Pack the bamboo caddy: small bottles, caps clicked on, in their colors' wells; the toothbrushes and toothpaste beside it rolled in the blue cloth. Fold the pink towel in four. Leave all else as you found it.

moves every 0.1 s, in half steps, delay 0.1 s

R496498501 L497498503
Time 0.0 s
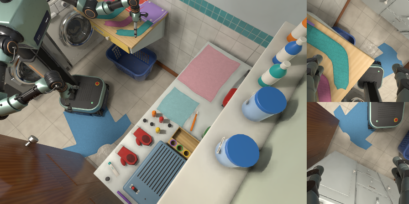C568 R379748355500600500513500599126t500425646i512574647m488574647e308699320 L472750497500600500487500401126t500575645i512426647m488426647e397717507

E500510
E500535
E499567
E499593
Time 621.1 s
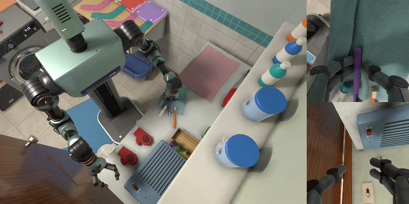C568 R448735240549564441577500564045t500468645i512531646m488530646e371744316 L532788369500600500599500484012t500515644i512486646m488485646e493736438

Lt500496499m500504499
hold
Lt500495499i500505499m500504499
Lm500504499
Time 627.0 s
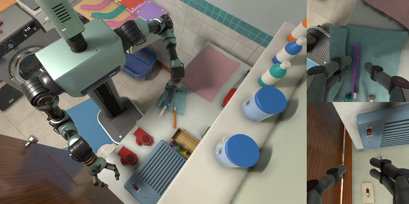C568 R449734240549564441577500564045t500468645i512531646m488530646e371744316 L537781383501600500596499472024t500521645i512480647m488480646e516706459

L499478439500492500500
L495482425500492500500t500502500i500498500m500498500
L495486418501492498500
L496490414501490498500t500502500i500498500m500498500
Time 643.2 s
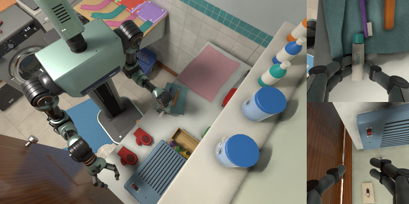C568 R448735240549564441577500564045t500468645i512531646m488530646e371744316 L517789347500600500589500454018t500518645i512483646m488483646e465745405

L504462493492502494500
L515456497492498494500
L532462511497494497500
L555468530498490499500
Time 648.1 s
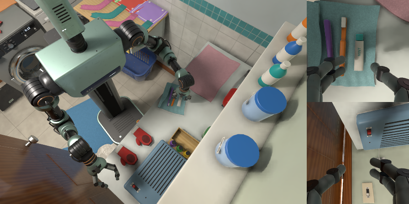C568 R449735240549564441577500564045t500468645i512531646m488530646e371744316 L547777368500600500595500470049t500534645i512468647m488468647e511728437

L484486513t500504500i500496500m500496500
L484488513t500509500i500491500m500491500
L483492514t500503500i500496500m500497500
L481492513t500509500i500491500m500491500
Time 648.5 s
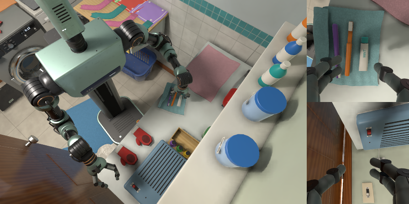C568 R448735240549564441577500564045t500468645i512531646m488530646e371744316 L544775370500600500595500470063t500541645i512461647m488461647e512725442

L483494512t500503500i500496500m500496500
L485494511t500509500i500491500m500491500
L488496511t500503500i500497500m500496500
L490496509t500509500i500491500m500491500
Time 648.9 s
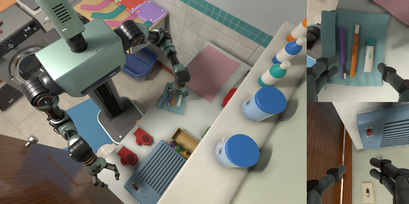C568 R448735240549564441577500564045t500468645i512531646m488530646e371744316 L541774373500600500595500470077t500547646i512453647m488454647e513721447

L489498507t500503500i500497500m500496500
L491498505t500510500i500490500m500491500
L491498505t500503500i500497500m500497500
L491498505t500510500i500490500m500491500
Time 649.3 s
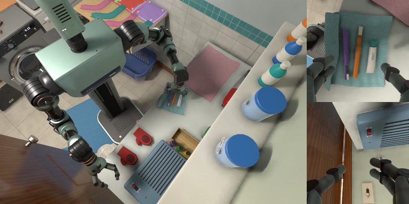C568 R449735240549564441577500564045t500468645i512531646m488530646e371744316 L539774374500600500595500470091t500555646i512446647m488446647e514718449

L491498505t500502500i500498500m500498500
L491498505t500510500i500490500m500490500
L491498505t500502500i500498500m500498500
L492498504t500510500i500490500m500490500
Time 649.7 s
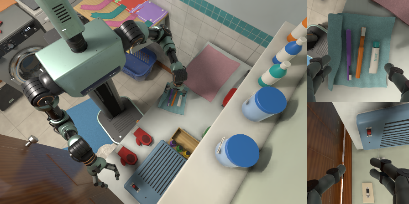C568 R449735240549564441577500564045t500468645i512531646m488530646e371744316 L538774375500600500595500470106t500562646i512439647m488439647e514717451

L492498504t500502499i500498499m500498499
L493498502t500508500i500491499m500491499
L493498502t500502499i500498499m500497499
Lt500505501i500493500m500493500
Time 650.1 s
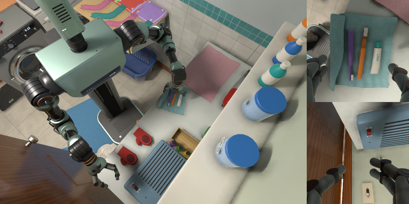C568 R449735240549564441577500564045t500468645i512531646m488530646e371744316 L536774375500600500595500470119t500569646i512432647m488433647e514716452

Lt500504500
L497498500
Lm500499500
Lt500501500
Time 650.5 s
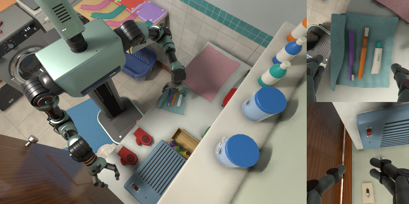C568 R449735240549564441577500564045t500468645i512531646m488530646e371744316 L536774376500600500595500470126t500574646i512427647m488427647e514716452

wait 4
L497498500
hold
hold
hold
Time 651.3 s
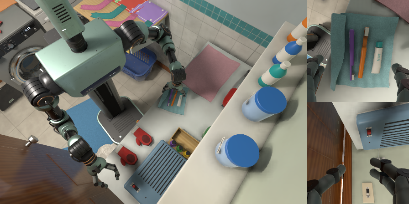C568 R449735240549564441577500564045t500468645i512531646m488530646e371744316 L536774375500600500595500470126t500574646i512427647m488427647e513717452

L498498499
L500498497500500503500
L503500497501500506500
L503502497502500507500
L503506497504500508500
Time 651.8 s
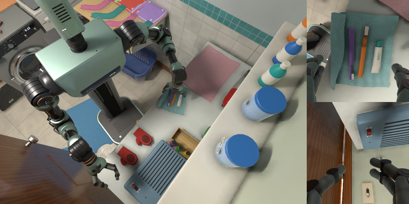C568 R448735240549564441577500564045t500468645i512531646m488530646e371744316 L536774375498600500595502470126t500574646i512427647m488427647e513718450

L502506494502500510500
L501508496502500510500t500498501i500501501m500502501
L503508497502500507500t500494502i500504502m500505502
L501510498502500507500t500499500i500501500m500501500
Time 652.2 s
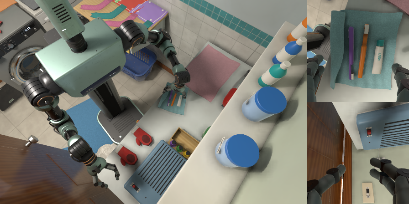C568 R449735240549564441577500564045t500468645i512531646m488530646e371744316 L537775374491600502595509470126t500574646i512427647m488427647e512722446

L500510500503500505500t500496501i500503501m500503501
L500510500502500504500t500494502i500505501m500504501
L500510500502500504500t500502499i500498499m500498499
L500508500502500504500
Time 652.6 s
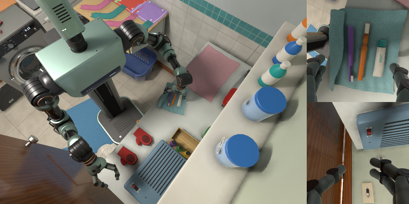C568 R449735240549564441577500564045t500468645i512531646m488530646e371744316 L538778373487599504594514470121t500569647i512430648m488431648e511725443

L500508500502500504500i500496498
L497510500502500504500
L497510500500500503500
L499510502500500503500
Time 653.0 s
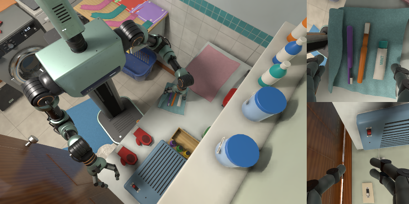C568 R449735240549564441577500564045t500468645i512531646m488530646e371744316 L538780373483598506594518470126t500573646i512428647m488428647e510727440

L499510502500500503500
L497510500
L497508500
L496506502
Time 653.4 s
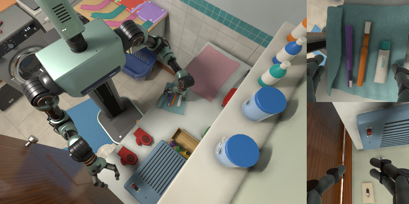C568 R449735240549564441577500564045t500468645i512531646m488530646e371744316 L538783373481598506593520470126t500573646i512428646m488428647e509729439

L496504502
hold
hold
hold
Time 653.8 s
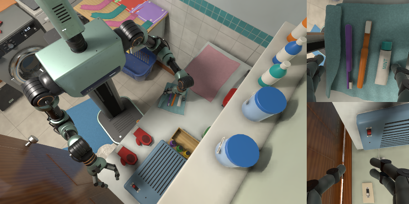C568 R448735240549564441577500564045t500468645i512531646m488530646e371744316 L537784373481598506593520470126t500573646i512428646m488428647e508729439

L489498504
L480498509t500499500i500501500
L474500509498500496500
L473504511498500493500m500501500
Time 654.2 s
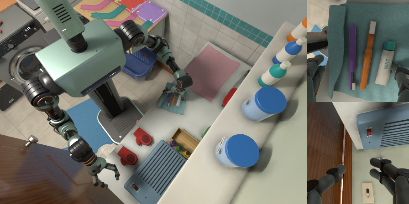C568 R449735240549564441577500564045t500468645i512531646m488530646e371744316 L535784374482598506593519470126t500573646i512428647m488428647e507729440

L474506509498500490500t500496501i500503501m500504501
L476506506497500487500t500493502i500505502m500506502
L483506504498500490500t500491503i500507502m500507502
L488504505498500493500t500495502i500504501m500504501
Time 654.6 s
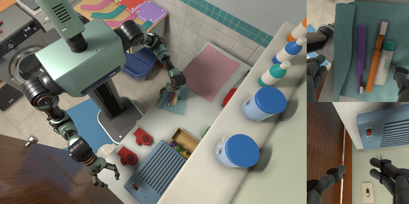C568 R448735240549564441577500564045t500468645i512531646m488530646e371744316 L530786376489599504595511470120t500569647i512432648m488432648e502729445

L492502504497500495500t500495501i500504501m500504501
L492502504t500498500i500501500m500501500
L493500502500500497500t500496500i500503500m500502500
L493500502500500497500t500499500i500501500m500501500
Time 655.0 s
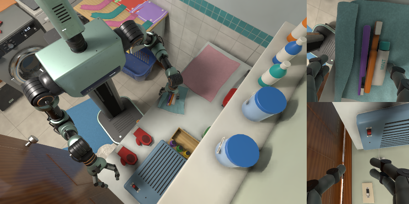C568 R449735240549564441577500564045t500468645i512531646m488530646e371744316 L529787376493600502595508470111t500564648i512436649m488436649e500728447

L493502502t500495500i500503500m500503500
L493502502500500497500t500498500i500501500m500501500
Lt500495500i500503500m500503500
L495500503500500497500t500498499i500501499m500501499
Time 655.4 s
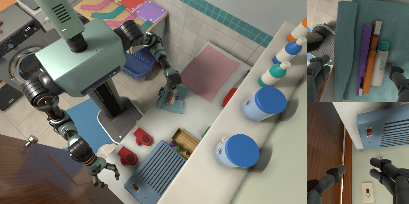C568 R449735240549564441577500564045t500468645i512531646m488530646e371744316 L528787376495600502595506470106t500562648i512438649m488438649e498729447

Lt500495500i500503500m500503500
L496500502498500499500t500498499i500502499m500501499
L496500502497500497500t500495500i500504500m500504500
Lt500503498i500498498m500498498
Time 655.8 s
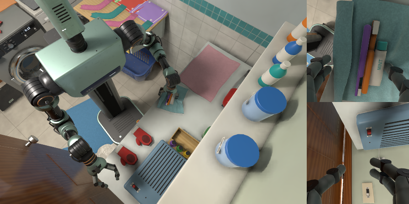C568 R449735240549564441577500564045t500468645i512531646m488530646e371744316 L527787377496600501595504470100t500559647i512441648m488441648e497729448

L499498502500500497500
Lt500505499
hold
Lt500501500
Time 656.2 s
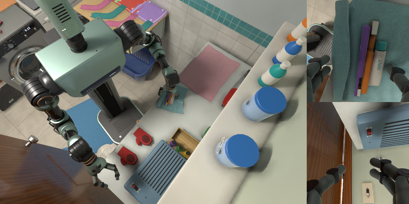C568 R448735240549564441577500564045t500468645i512531646m488530646e371744316 L527787377498600501595503470105t500562645i512439646m488439647e496728449

hold
hold
hold
hold
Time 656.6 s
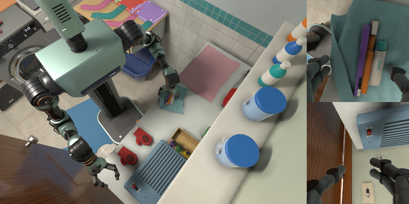C568 R449735240549564441577500564045t500468645i512531646m488530646e371744316 L527787377497600501595503470106t500562645i512439646m488439646e496728449

hold
hold
hold
hold
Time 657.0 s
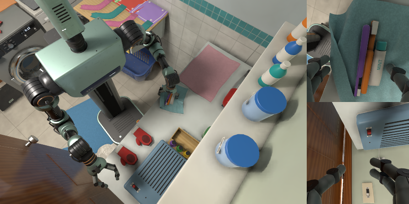C568 R448735240549564441577500564045t500468645i512531646m488530646e371744316 L527787377497600501595503470106t500562645i512439646m488439646e496728449

hold
hold
L496498502t500499500i500501500m500501500
Lt500498500
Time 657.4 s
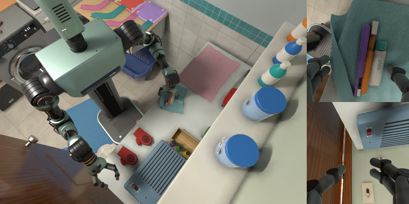C568 R448735240549564441577500564045t500468645i512531646m488530646e371744316 L527787377498600501595503470106t500562645i512439646m488439646e496728449

L495498503t500495501i500504501m500504501
L495498503498500499500t500497500i500504500m500504500
L495498503i500503501m500502501
L495498503t500496501i500504501m500504501
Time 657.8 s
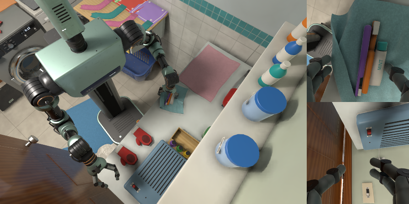C568 R449735240549564441577500564045t500468645i512531646m488530646e371744316 L527787377498600500595502470099t500559646i512442647m488442647e496728449

L492498504t500491501i500507501m500507501
Lt500495501i500505500m500505500
L493498502t500493500i500506500m500505500
L493498502t500494500i500505500m500505500
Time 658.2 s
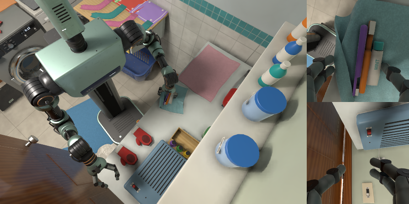C568 R448735240549564441577500564045t500468645i512531646m488530646e371744316 L526787377498600500595502470088t500553647i512448647m488448647e495728450

L493498502t500494500i500505500m500505500
L495498503t500494500i500505500m500505500
L495498503t500494499i500505499m500505499
Lt500494499i500505499m500506499
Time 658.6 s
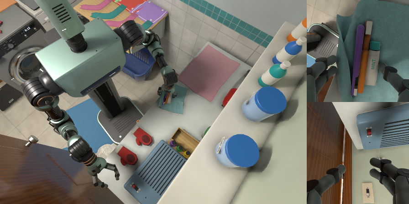C568 R448735240549564441577500564045t500468645i512531646m488530646e371744316 L525787378498600500595502470077t500547646i512453647m488453647e495728451

L496498502t500504499i500497499m500498499
Li500496500
hold
Lm500498500
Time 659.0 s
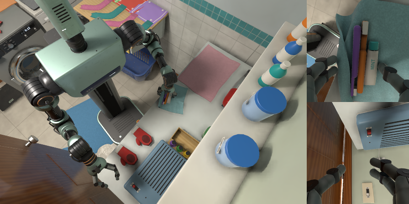C568 R448735240549564441577500564045t500468645i512531646m488530646e371744316 L524787378498600500595502470078t500548645i512453646m488453646e495727451

hold
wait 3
Lt500498500m500501500
L497496500498500496500t500495500i500503500m500503500
L495494503496500492500t500498500i500501500m500501500
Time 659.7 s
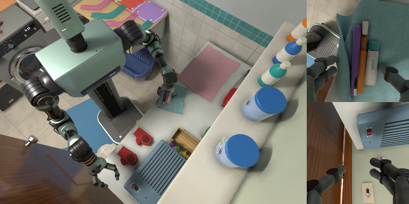C568 R448735240549564441577500564045t500468645i512531646m488530646e371744316 L524787378498600500595502470080t500549645i512452647m488452646e495727451

L492494504496500489500t500496500i500503500m500503500
L492496504496500486500t500501500i500499500m500500501
L491496505497500485500i500499500m500500501
L489496507496500483500t500503500i500498500m500498500
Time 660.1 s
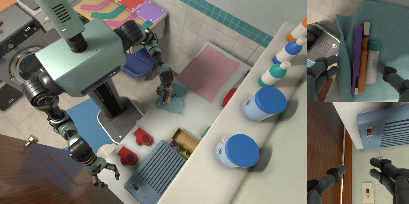C568 R449735240549564441577500564045t500468645i512531646m488530646e371744316 L523786378507600497595492470075t500546645i512454647m488454647e491727453

L491498505494500485500
L489500507494500485500t500503500i500498500m500498499
L491502508494500485500
L491502508496500486500t500502500i500498500m500498500
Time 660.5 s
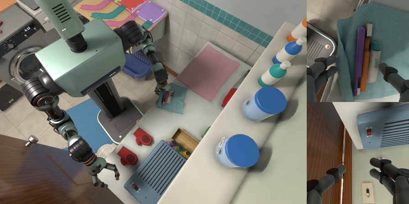C568 R448735240549564441577500564045t500468645i512531646m488530646e371744316 L522786379518598494593481470080t500549645i512452647m488452646e482726456

L491502508496500486500
L492502506497500487500t500502500i500498500m500498500
L493502505498500490500t500501500
L495502503498500493500
